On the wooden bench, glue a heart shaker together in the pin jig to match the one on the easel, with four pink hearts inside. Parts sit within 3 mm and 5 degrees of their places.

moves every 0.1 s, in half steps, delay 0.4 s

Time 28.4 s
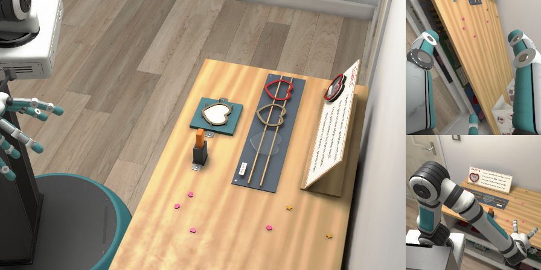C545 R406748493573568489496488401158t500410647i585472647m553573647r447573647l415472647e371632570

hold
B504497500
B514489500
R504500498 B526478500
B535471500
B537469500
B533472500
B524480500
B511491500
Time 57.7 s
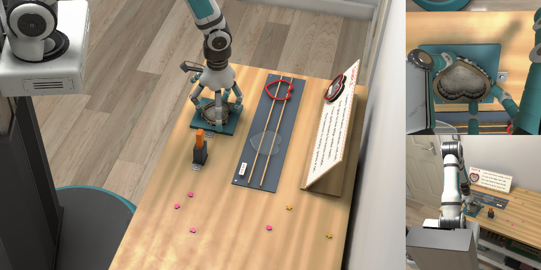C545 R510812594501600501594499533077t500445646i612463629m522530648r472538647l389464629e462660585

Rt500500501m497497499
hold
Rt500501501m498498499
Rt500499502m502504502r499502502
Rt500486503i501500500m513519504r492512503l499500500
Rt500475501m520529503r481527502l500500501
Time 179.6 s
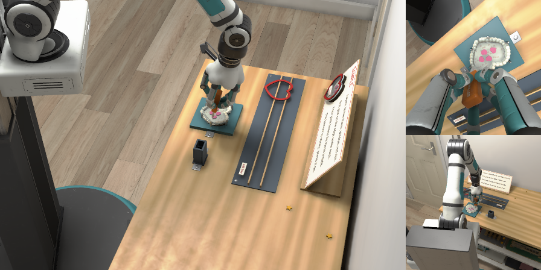C545 R510794578481598505594519473012t500486646i516494647m508511645r492511646l482494646e457654575

R499512498
R499516498
R499516498
R497514499
R497510499
R497504499499500498500
hold
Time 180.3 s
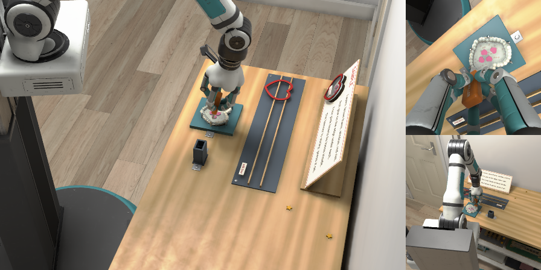C545 R510797578481598505594520473012t500486646i516494647m508511645r492511646l482494646e458655575

hold
hold
hold
hold
hold
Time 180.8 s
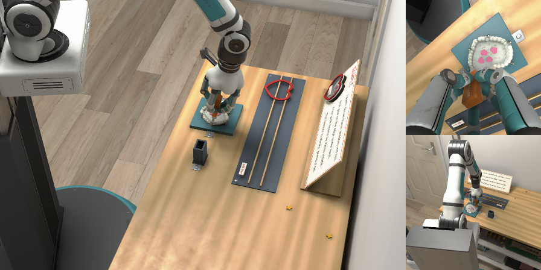C545 R510799578482598505594519473012t500486646i516494647m508511645r492511646l482494646e459656575

hold
Rt500531474r503470481l540507466
hold
R490500507
R483500515501500497500
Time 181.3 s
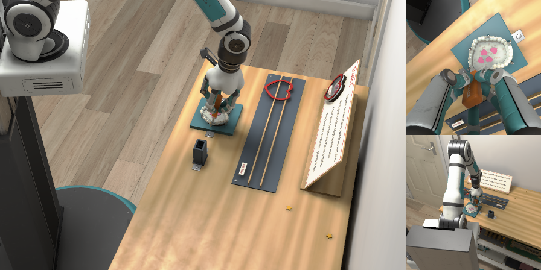C545 R510799578482598505594519473012t500486646i516494647m508511645r492511646l482494646e459656575

R480500519
R480500519
R482500522500500500500
R485500523
R485500523
R486500525
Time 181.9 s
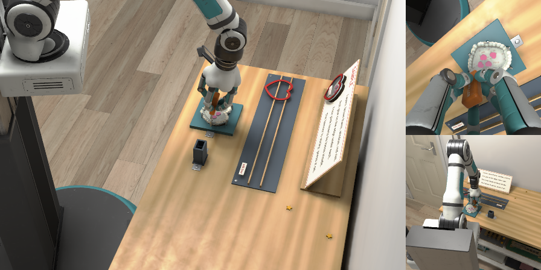C545 R508799580483598505595518473012t500486646i516494647m508511645r492511646l482493646e458655576

R488500526
R491498522
R494494514
R502488508
R521486516
